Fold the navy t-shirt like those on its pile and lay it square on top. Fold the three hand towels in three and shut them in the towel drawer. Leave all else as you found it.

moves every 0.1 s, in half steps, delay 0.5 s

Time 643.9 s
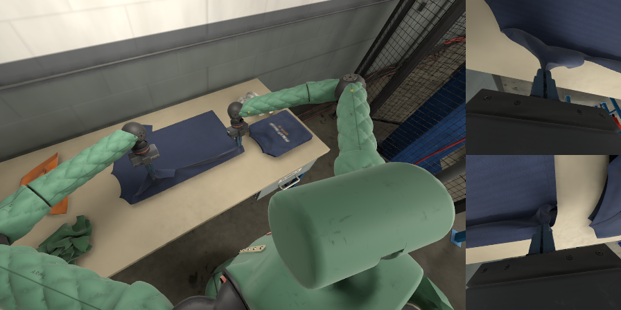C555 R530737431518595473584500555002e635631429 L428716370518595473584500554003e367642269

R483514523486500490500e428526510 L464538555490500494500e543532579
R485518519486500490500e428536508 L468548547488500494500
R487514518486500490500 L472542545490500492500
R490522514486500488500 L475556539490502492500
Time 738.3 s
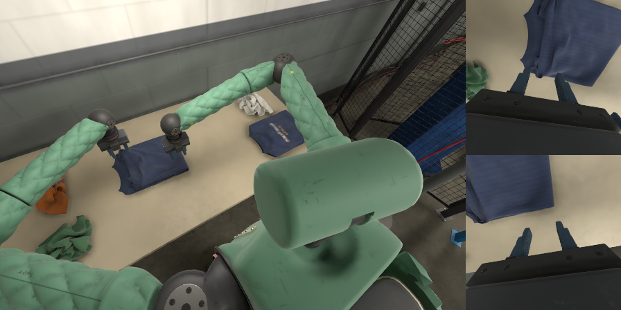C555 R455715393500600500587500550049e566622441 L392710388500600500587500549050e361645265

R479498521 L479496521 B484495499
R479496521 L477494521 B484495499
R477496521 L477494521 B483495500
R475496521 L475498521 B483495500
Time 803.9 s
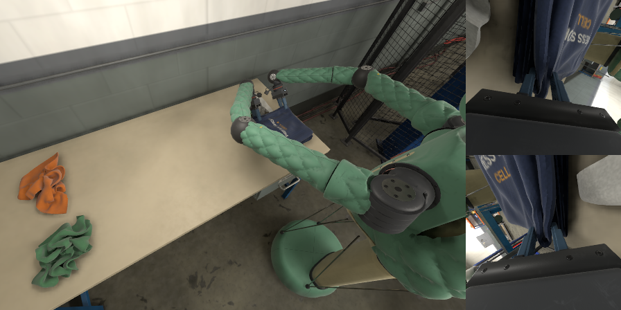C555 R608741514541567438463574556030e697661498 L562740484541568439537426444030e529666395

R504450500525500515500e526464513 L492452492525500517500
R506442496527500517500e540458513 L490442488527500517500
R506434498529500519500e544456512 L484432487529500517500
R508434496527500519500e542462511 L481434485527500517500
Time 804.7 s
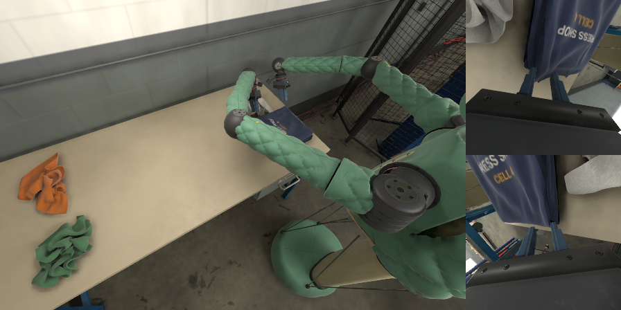C555 R605726520530585456453553571030e704649501 L556726489529585456547447429030e522653391

R534438455523500515500 L496448434522500513500
R542446445520500513500 L501458422520500513500
R544450440518500513500 L501460420518500511500
R540456445514500512500 L503468426516500509497e472482439
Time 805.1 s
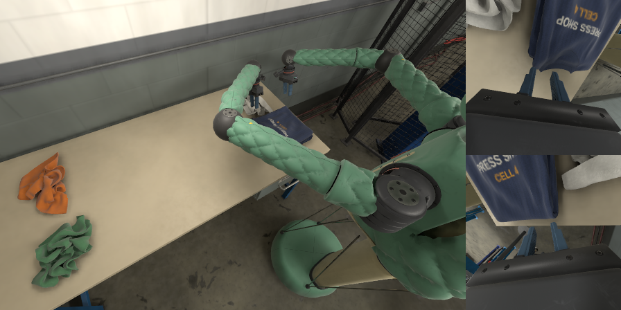C555 R607714519518595474448532579030e718638504 L552714485518595474552468421026e511643379

R534466455512500508500 L504476436512500508500
R529474463510500506500 L502480448510500508500
R519482473506500504500 L501488466506500504500
R511486482 L501490478504500502500
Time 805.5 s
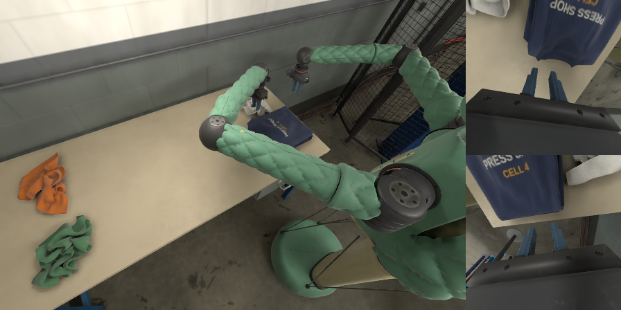C555 R615702509507599490445513583030e735631504 L551705471507599490555488417024e500635362

R506492492500500502500 L502494488
hold
R502498496500500500500
hold
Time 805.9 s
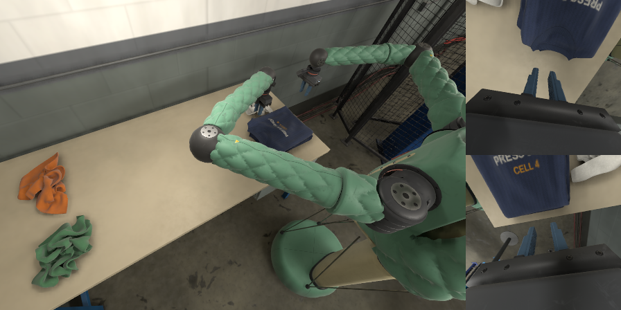C555 R622695500501600499445501583030e747628502 L552700458501600499555499417021e494631348

hold
B497504500
B493510500
R500494494 B488518500
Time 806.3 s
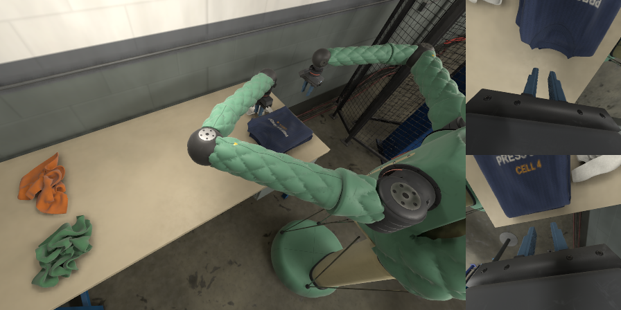C555 R623694499500600500445500583030e750628501 L552700457500600500555500417021e493631345

B483526500
B477534500
B473540501
B470545501
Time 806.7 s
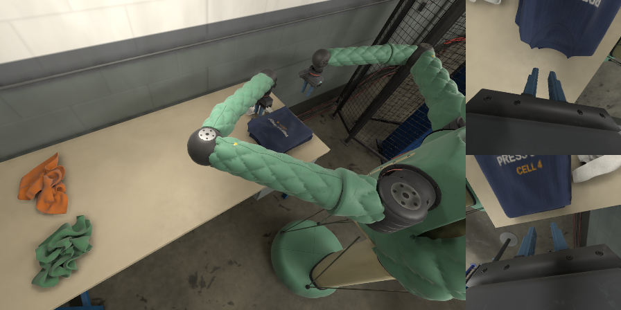C555 R623695498500600499445501583030e749628501 L552700456500600500555500417021e493631344

B466551501
B464553501
B462556501
B461560501
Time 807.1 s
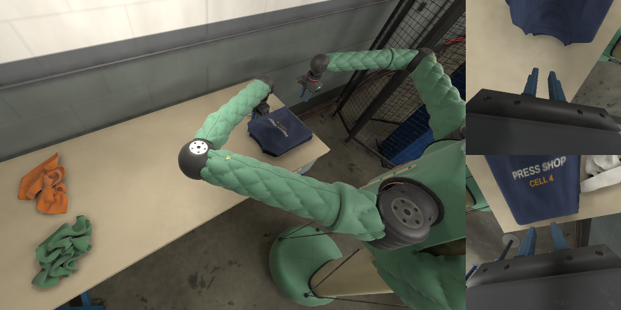C555 R618694486500600499444500583030e744627489 L547700444500600500555500417021e488630331

B461560501
B461557502
B462556502
B465553501
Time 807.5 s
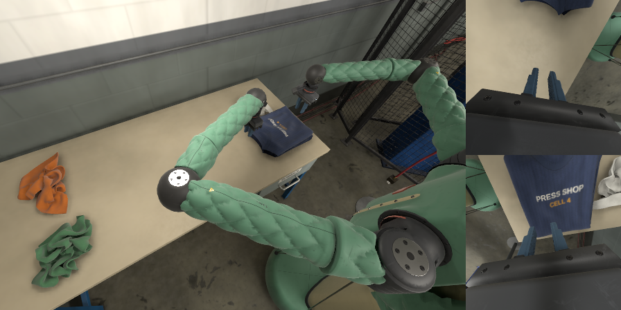C555 R608694463500600500444500583030e734628466 L536699421500600500555500417021e478630308

B467550501
B470544501
B473540501
B478532501
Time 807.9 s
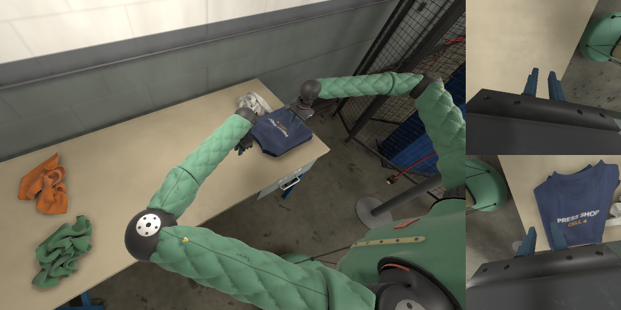C555 R594694431500600500444500583030e722628438 L522700389500600500556500417021e466631280

B483526500
B489518500
B494510500
hold
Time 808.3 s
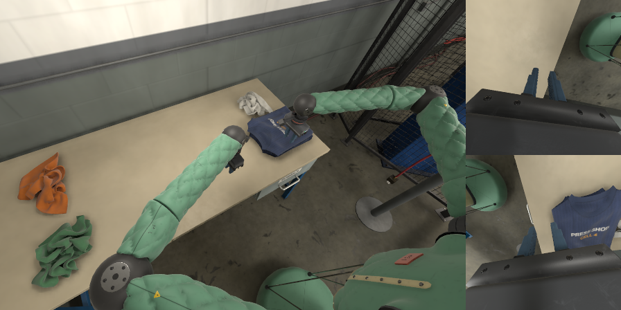C555 R585694411500600500444501583030e711628415 L514700368500600500556500417021e456631256

hold
hold
hold
hold
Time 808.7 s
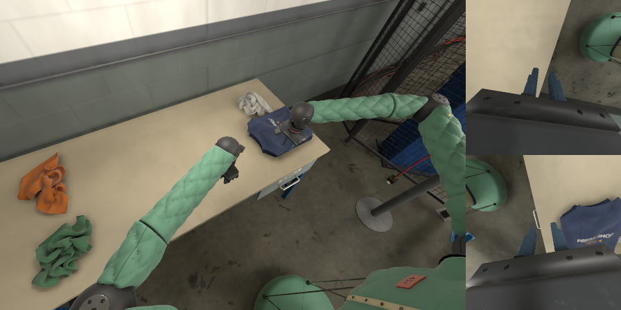C555 R579694398500600500444500583030e706628403 L508699355500600501556500417021e451631244

hold
hold
hold
hold
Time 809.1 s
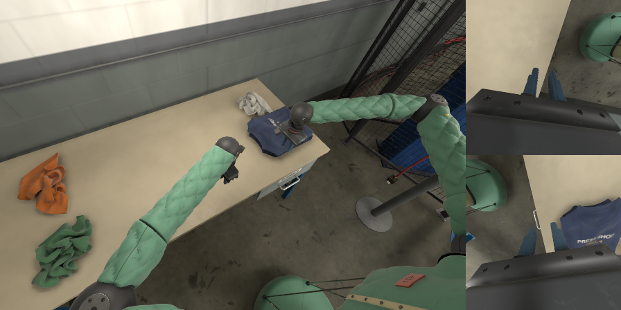C555 R579695398500600499444501583030e705628402 L508700355500600500556500417021e451631242

hold
R504500496 L500496496
R506502494502500502500 L498496496500498500500
R510508490506500504500 L496496496500496500500
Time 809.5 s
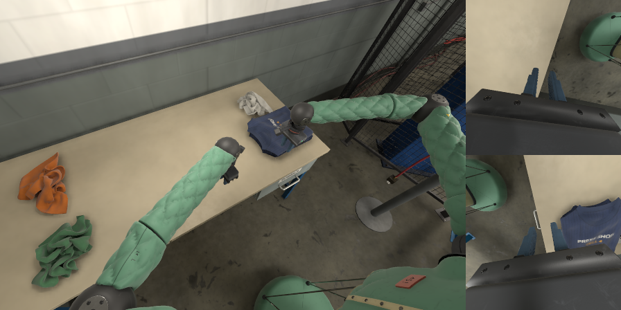C555 R579694397500600500444500583030e705628402 L508699355500600500556500417021e451631242

R512512488508500506503 L496496494500494500500
R518520485508500506500 L492494492500492500500
R523526483510500508500 L490494492500492500504
R529534477514500510500 L488494492500490500500
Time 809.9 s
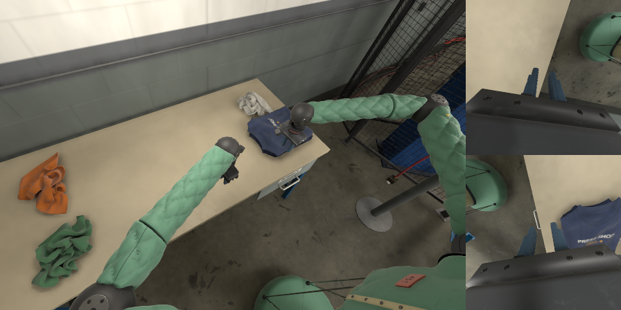C555 R580695397500600500444500583030e706628402 L508699355500600500556500417021e451631242

R531536475516500509500 L488494492500488500504
R531538475516500511500 L486492490500486500500
R531538475516500511503 L484492491500488500500
R533540475516500511500e530524489 L484494491500488500500
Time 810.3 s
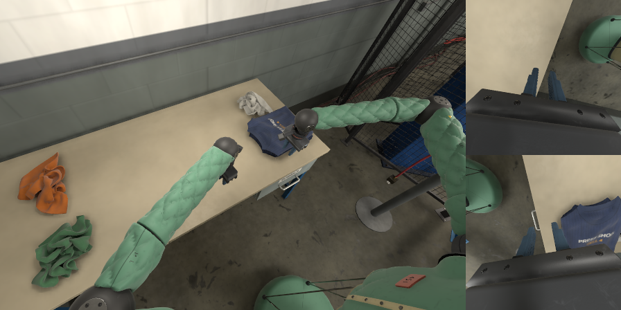C555 R583699395496600506444493582033e709629401 L506699354500600500560500420021e450631241

R533540473516500511505e528524489 L484494491500486500504
R533540473516500511500e528524489 L484492491500486502500
R533542473516500511500 L486496490500486500500
R531536475516502511500 L486490492502488500500
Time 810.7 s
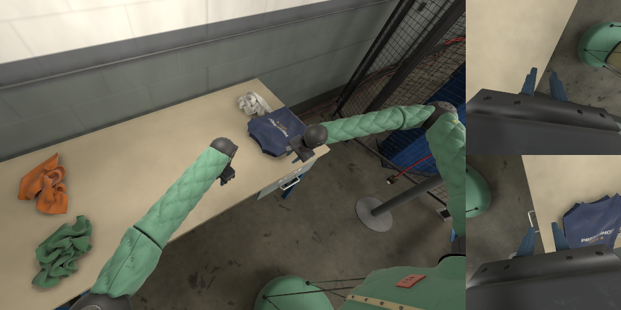C555 R589707390488598517445479581033e718634399 L503698353500600500567500426026e450630239

R531540475516502511500 L484494489500488500504
R531540475516500511500 L484492489500486500500
R531538473516500511504 L484494491500486500500
R533538473516500511500 L484494491500488500500
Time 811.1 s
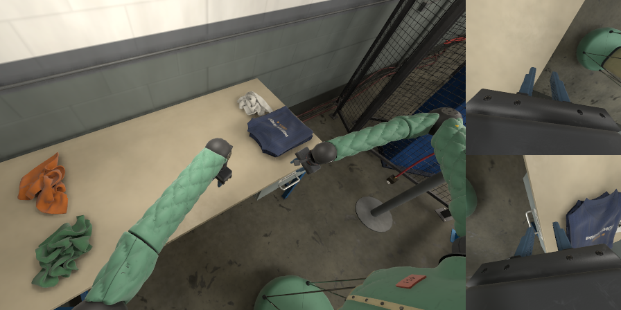C555 R596716385480594529447465577038e727638396 L500697351500600500574500433030e449630236

R531538475516500509505 L486494490500488500503
R531538475516500509500 L486492490500488502500
R531538475516500511500e518530485 L484492491500488502500
R529534477516500511500 L486494492500488500500e500494500
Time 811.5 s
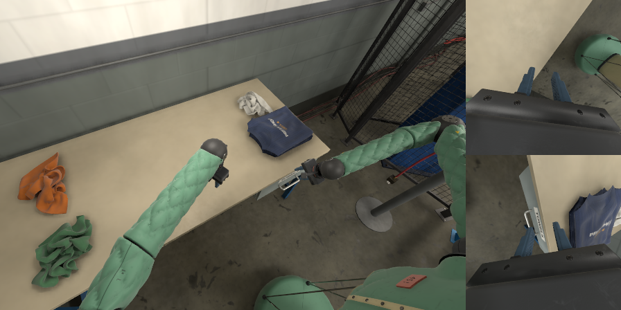C555 R603725380473587540451451573038e734645393 L496696349500600500580500441034e448630233

R525530479514500510500 L488494492500490500500e500498502
R521524483510500506500 L490494492500492500500e500504502
R516518487508500504503 L492494494500494500503e500506504
R510514492506500504500 L496500494500496500500e502506510
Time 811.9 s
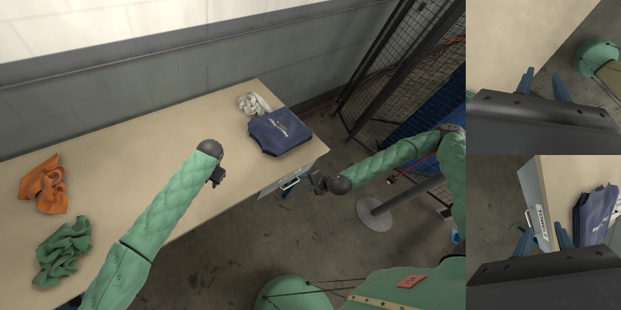C555 R610734375466580550456440566043e740652388 L493695348500600500585501448037e447630230

R506506494 L498498496500496500500
hold
hold
hold
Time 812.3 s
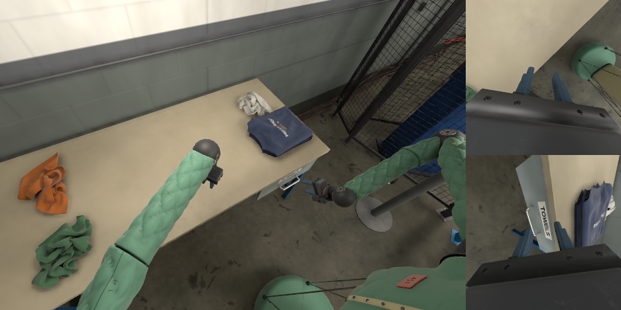C555 R614740372462573557459432561043e745657385 L491694347500600500589500454037e447629228

hold
hold
hold
hold
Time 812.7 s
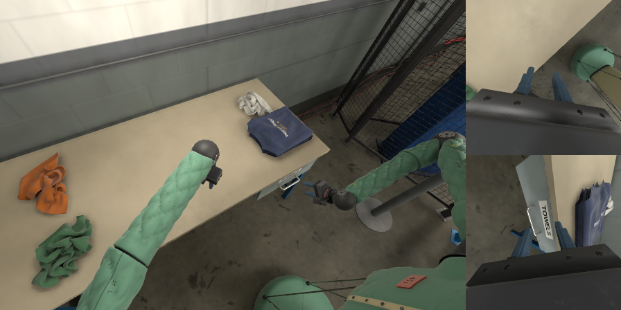C555 R616742371461571559460429559046e746659384 L490695347500600500590500456037e447629228

hold
R500498496
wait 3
R502504500502500502500
R504510502
R510522504504502502500
R514532508508502504500
R518546511510500506500
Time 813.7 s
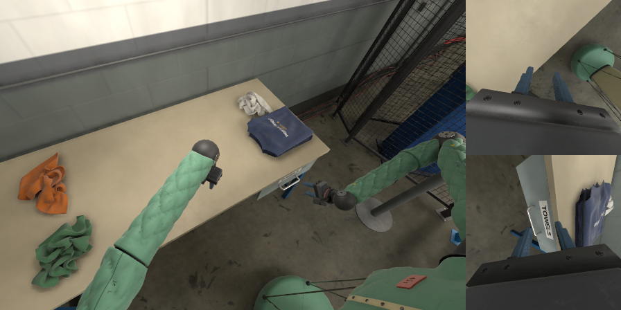C555 R616742370461571558460429559046e746659384 L490695347500600500590500456040e447629228

R522556513510500508503
R523562515512502510500e500528492
R523562515514502510500e494530494
R521560515514502510500e492532494
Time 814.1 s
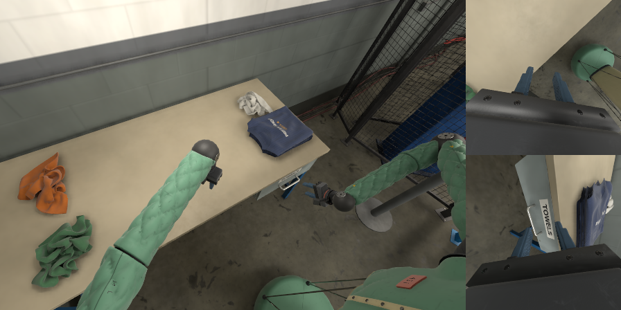C555 R617746371460569560462428558046e746661384 L490695347500600500590500456040e447629228

R519558515514502510500
R514554514514502510500
R510550514512502508500
R503544520510500506500
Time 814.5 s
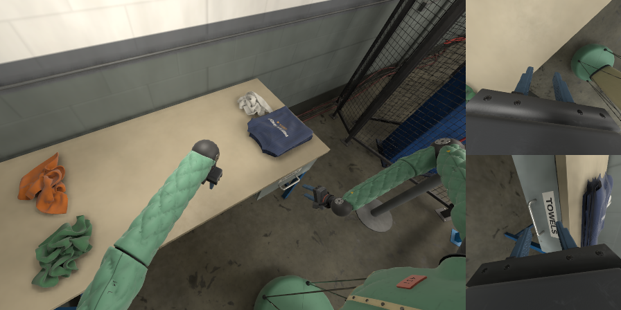C555 R621757374457562565466422552049e748666381 L490694347500600500590500456040e447629228

R497542528508500504500
R491536532506500504500e470520509
R487532534506500504500e470516511
R485522529506500504500e472516509
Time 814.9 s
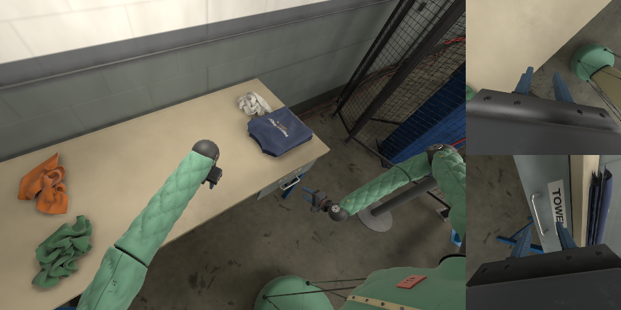C555 R625771378454551573473414543049e748673379 L490695347500600500590500456040e447629228

R489516522
R492510514502500502500
R494504508
R498500502502500500500
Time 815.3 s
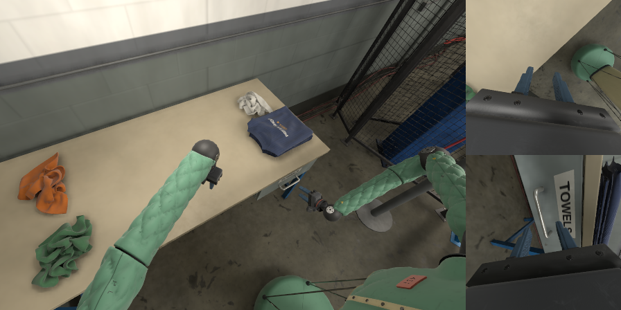C555 R624780384453546575476411539049e744679379 L490695347500600500590500456040e447629228

hold
hold
R500496500
hold
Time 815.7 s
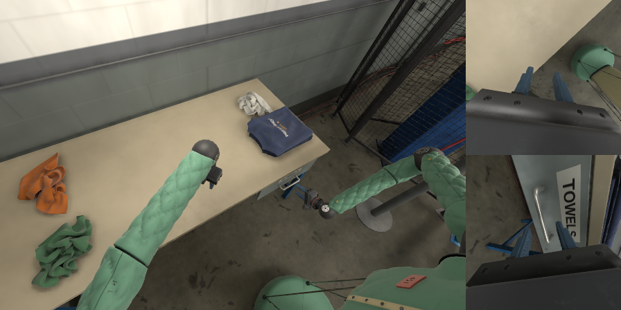C555 R622784389452542577478409536049e741681380 L490695347500600500590500456040e447629228

hold
R498500502
R494502508500500500497
R489508516
R483512523
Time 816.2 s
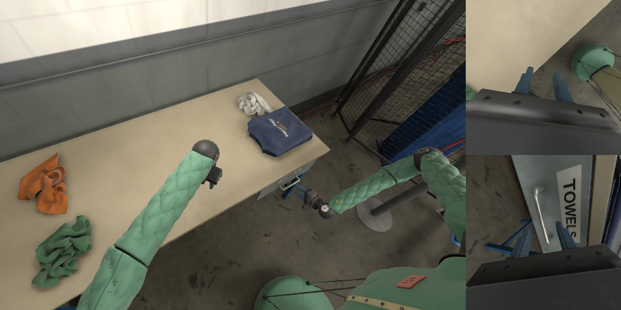C555 R621784390452542577478409535049e740682380 L490695347500600500590500456040e447629228

R481514527
R481514529500502500495e468508511
R481512527
R481512525
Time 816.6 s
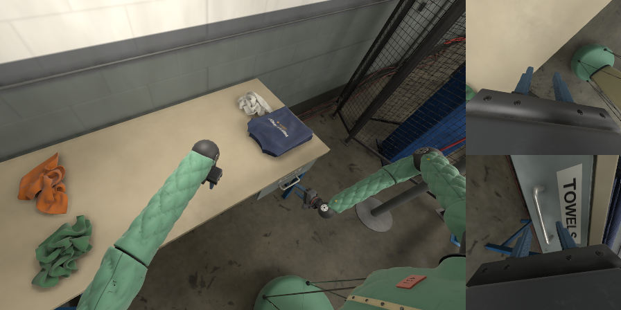C555 R621785391452542577478409535049e740682380 L490694347500600500590500456040e447629228

R487510518
R490504510
R496498504500500498500
R500496502
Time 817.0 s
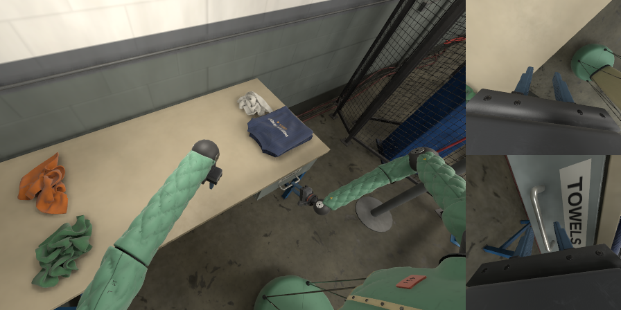C555 R617788397452542577478409536041e736684381 L490695347500600500590500456040e447629228

hold
hold
R500498498500500500460
hold
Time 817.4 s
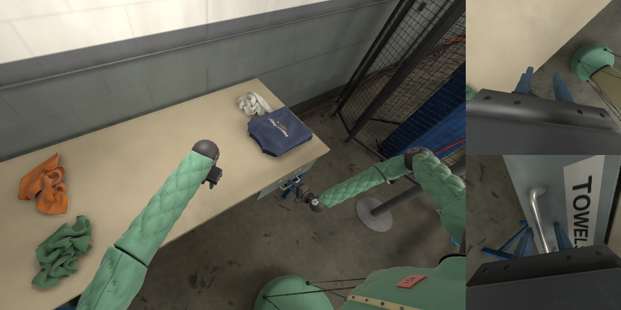C555 R614791401452542577478409536041e732685382 L490695347500600500590500456040e447629228

hold
hold
hold
hold
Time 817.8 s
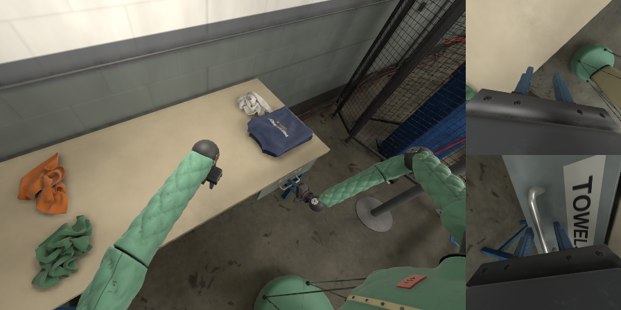C555 R614791402453542577477409536041e732685382 L490694347500600500590500456040e447629228

hold
hold
hold
R500490498
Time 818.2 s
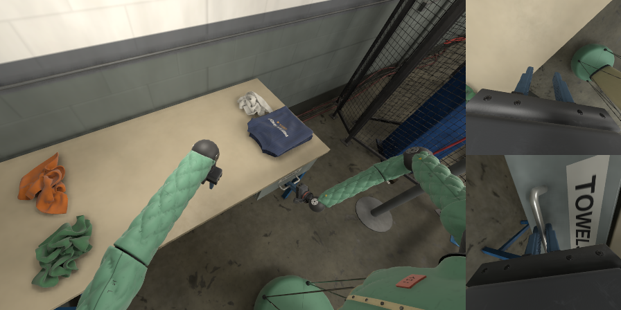C555 R614792402453543577477410536012e732685382 L490695347500600500590500456040e447629228

R504490494
R508490488
R513490480
R519492469502500502500
R525492459
R528492453
R528492453
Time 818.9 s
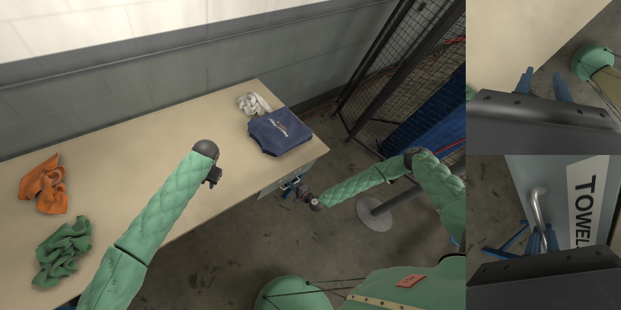C555 R614792401453543577477410536012e732685382 L490695347500600500590500456040e447629228

R528492455
R528492453
R528492453
R528494453502502502500
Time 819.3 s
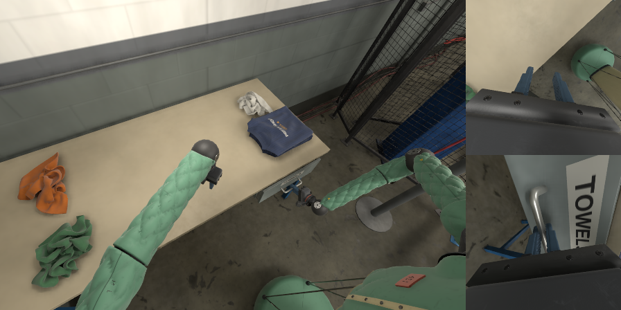C555 R617792397452542577477409536012e735686381 L490695347500600500590500456040e447628227

R530494451
R528494453
R528494453
R528494455
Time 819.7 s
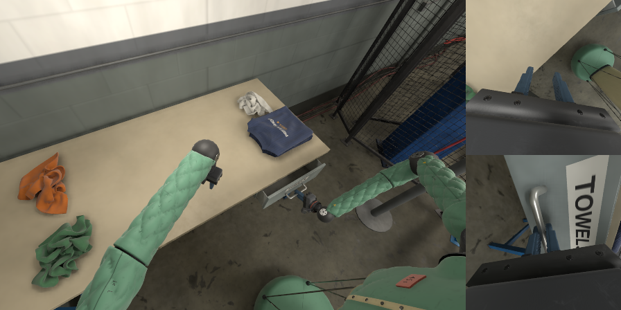C555 R623792387452542577478409535012e739687378 L490695347500600500590500456040e447629228

R528496453
R530496451
R528496453
R528496453
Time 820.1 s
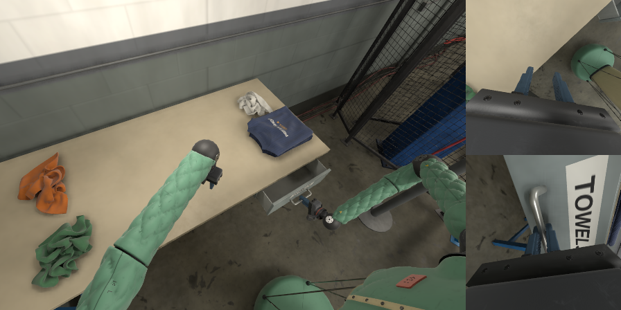C555 R629792377452541578478409535012e743689374 L490694347500600500590500456040e447629228

R528496453
R528496453
R525496459
R521498465
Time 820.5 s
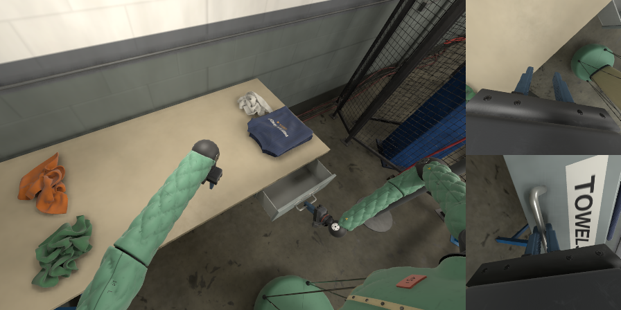C555 R635791368452541578478409535012e747690371 L490695347500600500590500456040e447629228

R517498469
R515498473
R511498482
R506498490
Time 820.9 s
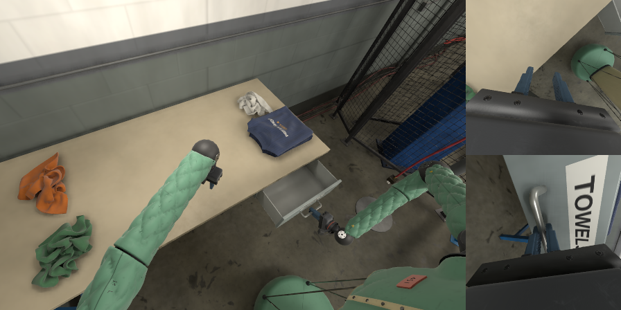C555 R640791360452541578478409534012e750692368 L490695347500600500590500456040e447629228

hold
R502498496
L500496498
hold
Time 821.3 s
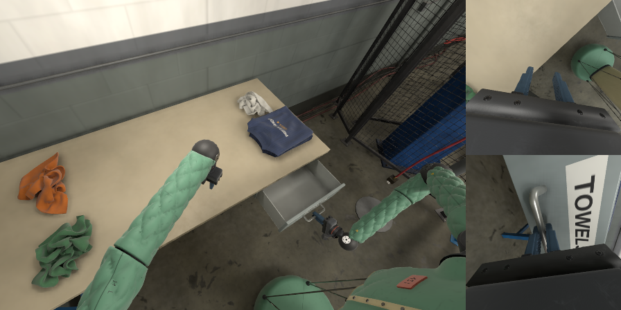C555 R644791354452541578478409534012e753693366 L490695347500600500590500456040e447629228

R502498496
R504498492
R508498488
R508498486
R508498486
R508498486
R508498486
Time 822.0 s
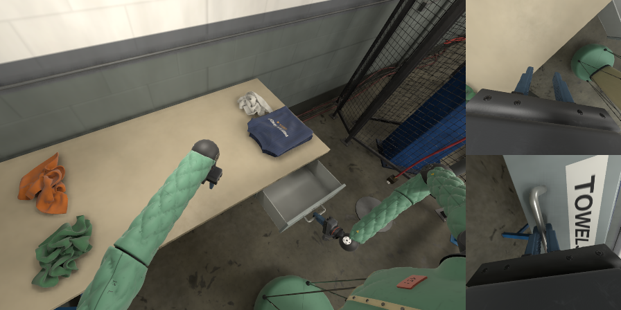C555 R644791353452541578478409534012e753693366 L490694347500600500590500456040e447629228

R508498488
R508498488
R508498486
R508498486
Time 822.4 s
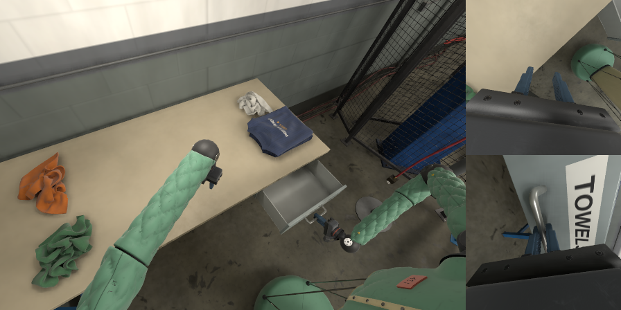C555 R645791351452541578478409534012e753693365 L490694347500600500590500456040e447629228

R508498486
R508498486
R508498486
R508498486
